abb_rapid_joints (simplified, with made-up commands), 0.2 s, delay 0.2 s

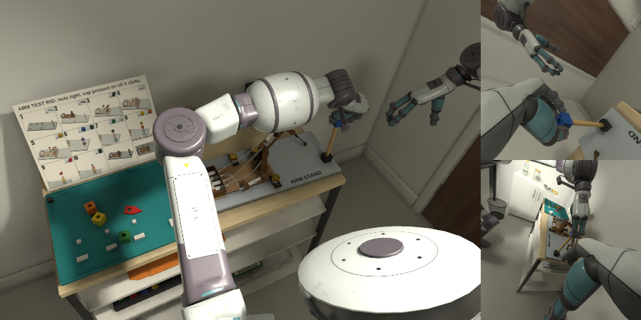R joints -23 127 53 65 148 -82 -83, 805 -450 222, 0 1 -100, 9 100 1, 119, tips 21 -14 152, 30 130 154, 6 130 155. L joints 142 15 -96 89 80 -52 -1, 823 -201 227, 44 13 -89, -28 96 0, 25, tips 21 -35 153, 33 -81 154, 9 -80 154. Torso joints 291. Base. Camera -36 240 1015, 66 -9 -75, -10 -99 4
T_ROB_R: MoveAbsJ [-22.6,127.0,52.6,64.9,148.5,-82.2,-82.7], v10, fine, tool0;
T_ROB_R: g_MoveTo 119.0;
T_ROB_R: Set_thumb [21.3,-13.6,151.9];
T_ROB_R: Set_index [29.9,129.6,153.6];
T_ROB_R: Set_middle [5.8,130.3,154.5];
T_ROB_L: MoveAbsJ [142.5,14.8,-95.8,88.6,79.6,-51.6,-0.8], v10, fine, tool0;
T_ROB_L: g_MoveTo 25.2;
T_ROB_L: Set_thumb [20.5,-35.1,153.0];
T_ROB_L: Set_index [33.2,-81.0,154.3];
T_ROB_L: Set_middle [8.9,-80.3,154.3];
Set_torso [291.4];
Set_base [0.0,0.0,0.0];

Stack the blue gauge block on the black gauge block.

T_ROB_R: Set_thumb [21.2,-13.5,151.9];
T_ROB_R: Set_index [30.0,129.5,153.6];
T_ROB_R: Set_middle [5.7,130.2,154.5];
T_ROB_L: MoveAbsJ [141.8,14.9,-96.1,89.0,78.5,-51.2,-0.1], v30, fine, tool0;
T_ROB_L: g_MoveTo 10.4;
T_ROB_L: Set_thumb [21.4,-48.1,150.0];
T_ROB_L: Set_index [33.3,-76.2,152.6];
T_ROB_L: Set_middle [8.1,-72.7,151.5];
